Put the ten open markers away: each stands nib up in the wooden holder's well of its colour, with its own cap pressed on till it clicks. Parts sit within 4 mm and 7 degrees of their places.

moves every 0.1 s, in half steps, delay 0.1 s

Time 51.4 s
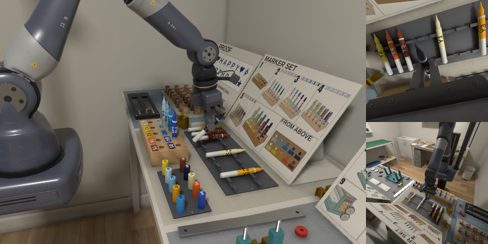C524 R523586441518598508533501406014e457469412

R477472481512498466500
R475474480513498464500
R473476479513500464500
R472480480512498466500
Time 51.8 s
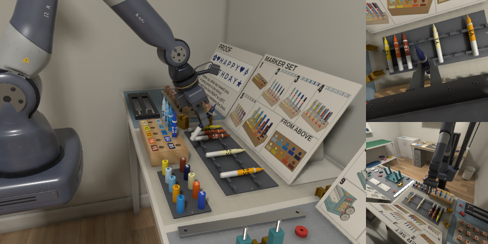C524 R518580437543589518535501406014e445461406

R468484482512498466500
R464490481513498464500
R461494482513498464500
R459498488512498466500
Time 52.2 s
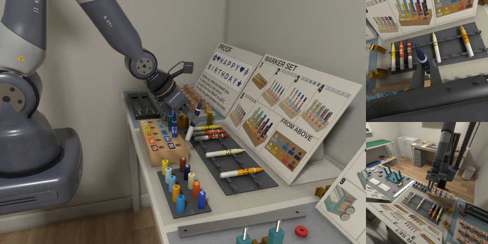C524 R511577432564572526536501407014e439458403

R458500492511498468500
R465500495510498475500
R476500498508498483500
R487500500505498491500
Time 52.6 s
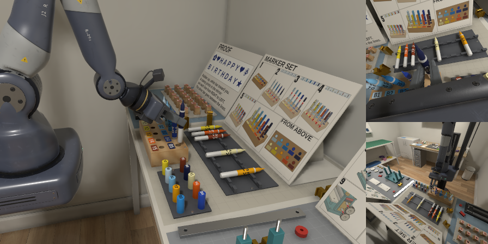C524 R502577430578554532538500407014e446461407

hold
hold
hold
R498508499
